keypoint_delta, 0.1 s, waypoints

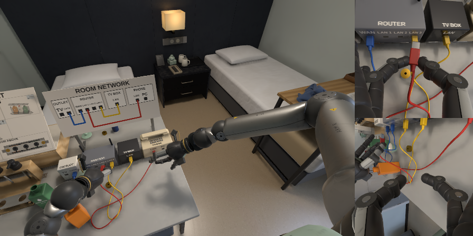R -92 612 395, -82 58 -6, 53 78 34, 22, tips 0 -20 145, 23 102 129, 0 19 147, -23 102 129. L -317 635 364, -4 69 72, 98 -12 17, 8, tips 0 13 144, 23 -86 142, 0 -12 146, -23 -78 144. Base. Camera 1541, 0 68 74, 100 0 0

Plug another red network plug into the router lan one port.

R554475494519536522535527538t500500500i500500500m500500500r500500500 L475521520442508488459502483t500473485i500500500m500539474r500499500 B500500500
